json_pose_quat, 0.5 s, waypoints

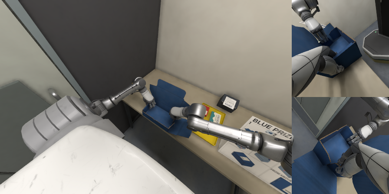R 524 104 843, 26 -6 -96, -15 98 -10, 0, tips 17 40 134, 23 54 135, 6 53 134, -11 53 130. L 504 343 813, 5 1 -100, 1 100 1, 5, tips 19 -55 132, 25 -76 135, 7 -76 134, -11 -75 131. Base. Head 39 50. Camera 115 51 1506, 50 41 -77, 63 -78 0
{"right": {"position": [0.524, 0.104, 0.843], "rotation": [0.127, -0.082, 0.988, -0.041], "gripper": 0.000, "thumb": [0.017, 0.040, 0.134], "index": [0.023, 0.054, 0.135], "middle": [0.006, 0.053, 0.134], "ring": [-0.011, 0.053, 0.130]}, "left": {"position": [0.504, 0.343, 0.813], "rotation": [0.027, 0.005, 1.000, 0.005], "gripper": 0.005, "thumb": [0.019, -0.055, 0.132], "index": [0.025, -0.076, 0.135], "middle": [0.007, -0.076, 0.134], "ring": [-0.011, -0.075, 0.131]}, "base": [0.000, 0.000, 0.000], "head": [0.682, 0.870]}

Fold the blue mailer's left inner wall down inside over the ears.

{"right": {"position": [0.535, 0.103, 0.843], "rotation": [0.126, -0.089, 0.987, -0.040], "thumb": [0.020, 0.060, 0.127], "index": [0.021, 0.039, 0.128], "middle": [0.006, 0.050, 0.132], "ring": [-0.011, 0.052, 0.130]}, "left": {"position": [0.509, 0.342, 0.812], "rotation": [0.029, -0.007, 1.000, 0.002], "gripper": 0.000, "thumb": [0.014, -0.067, 0.128], "index": [0.024, -0.068, 0.133], "middle": [0.007, -0.072, 0.133], "ring": [-0.011, -0.071, 0.130]}}
